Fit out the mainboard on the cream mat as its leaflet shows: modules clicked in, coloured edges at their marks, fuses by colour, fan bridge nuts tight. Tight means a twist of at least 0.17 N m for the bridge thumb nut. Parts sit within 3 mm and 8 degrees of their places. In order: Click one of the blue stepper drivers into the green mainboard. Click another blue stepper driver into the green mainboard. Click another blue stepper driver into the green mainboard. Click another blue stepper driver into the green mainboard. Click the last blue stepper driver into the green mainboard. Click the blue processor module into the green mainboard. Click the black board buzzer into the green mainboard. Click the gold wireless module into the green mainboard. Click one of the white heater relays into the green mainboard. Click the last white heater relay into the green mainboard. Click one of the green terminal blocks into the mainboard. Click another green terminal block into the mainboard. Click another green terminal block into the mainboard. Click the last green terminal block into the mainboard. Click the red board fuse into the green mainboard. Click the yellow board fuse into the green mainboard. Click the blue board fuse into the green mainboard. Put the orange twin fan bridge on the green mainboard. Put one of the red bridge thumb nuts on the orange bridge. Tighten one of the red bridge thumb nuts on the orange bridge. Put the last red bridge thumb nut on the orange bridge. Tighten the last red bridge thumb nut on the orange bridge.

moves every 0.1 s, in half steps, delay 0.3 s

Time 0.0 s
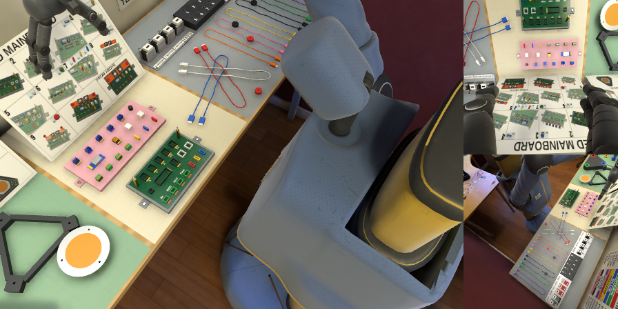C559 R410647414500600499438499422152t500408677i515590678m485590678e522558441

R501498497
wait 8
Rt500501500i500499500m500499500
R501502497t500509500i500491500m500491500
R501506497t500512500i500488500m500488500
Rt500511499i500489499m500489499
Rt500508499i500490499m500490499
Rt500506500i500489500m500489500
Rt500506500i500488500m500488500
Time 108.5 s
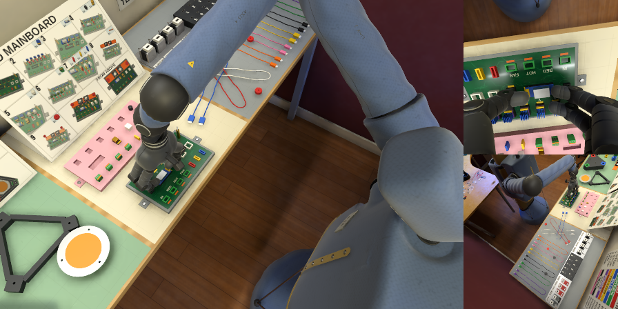C559 R458712364492600503431497428035t500468659i515526660m485525660e538598436

R459448575498480497500t500505498i500499499e528488511
R450464590498476497500t500505499i500497500m500497500e519496512
R449474596498474497500t500504500i500495500m500495500e510500508
R448484598500474496500e499504503
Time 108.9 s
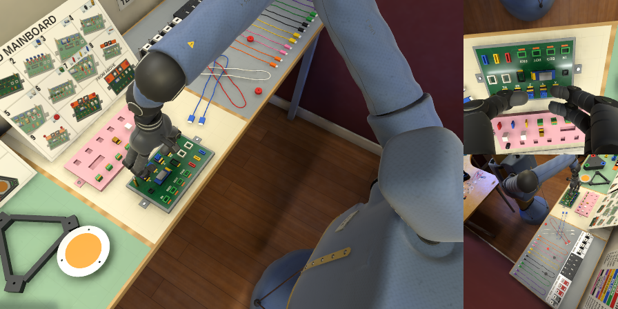C559 R454701370492600502435496424032t500469659i515524660m485524660e545591436

R447494597501474497500t500504500e489508497
R447504597501474497500t500504500e480510494
R449512596501476497500t500499500e473514491
R450524593501476497500t500502499i500497499m500497499e465520489
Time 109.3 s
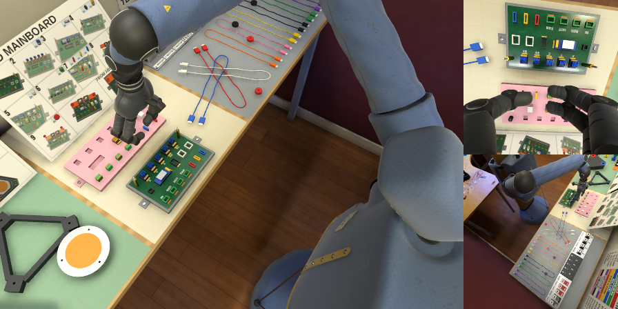C559 R444695391495600498451496413022t500476659i515520660m485520660e547590437

R452536589501476497500t500502500i500500501m500499500
R460548572502480499500t500503499i500498499m500498499
R471556551502486499500t500501501i500501501m500501501
R484548524503492501500i500501500
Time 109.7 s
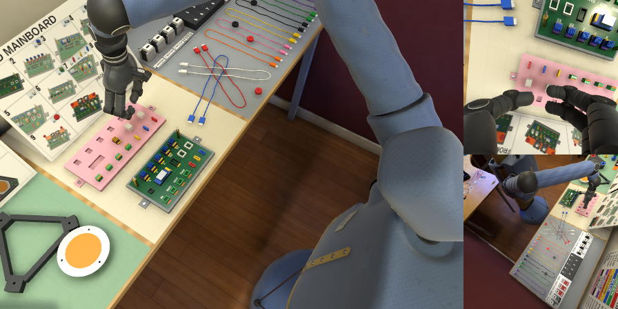C559 R433698412499600496468495406018t500477658i515518660m485518660e543593435

R494534506
R502516499503500501500
hold
hold
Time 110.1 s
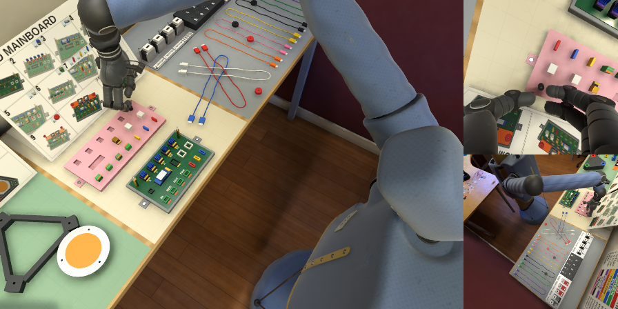C559 R426709424501600495478495402015t500480659i515518660m485518660e536599435

hold
R501504494
R500512493501500502500
R500518493
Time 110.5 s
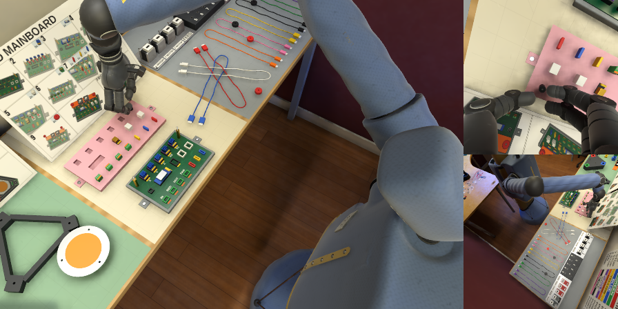C559 R426711424501600496478496402016t500480659i515518660m485518660e535600436

R500516496
R500514496
R500510496e493506497
R501504497e493502497
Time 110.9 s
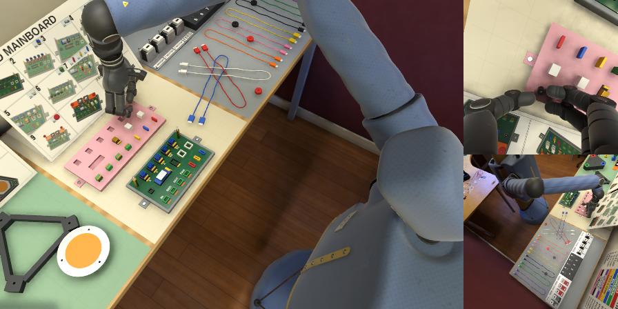C559 R426714423500600497478497402016t500480659i515518660m485518660e535602437

R502500496
hold
hold
Rt500505500i500496500m500496500
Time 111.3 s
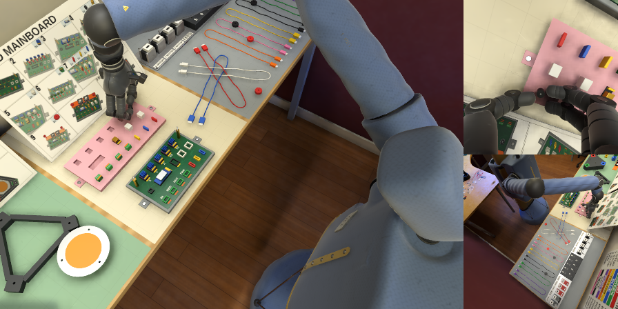C559 R426716423500600497478497402016t500480659i515518660m485518660e535602437

Ri500495500m500495500
Rt500505500m500495500
Rt500504500i500495500m500495500
Rt500499500i500501500m500495500
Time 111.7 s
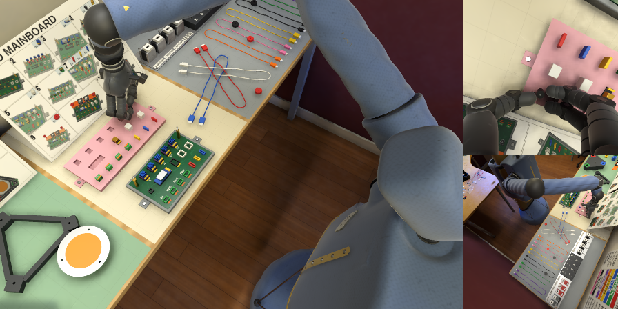C559 R426717423500600497478497402012t500482659i515517660m485516660e535602437

Ri500501500m500495500
Rt500501498i500498499m500499499
Rt500504497i500495498m500499498
Rt500507497i500494498m500498498
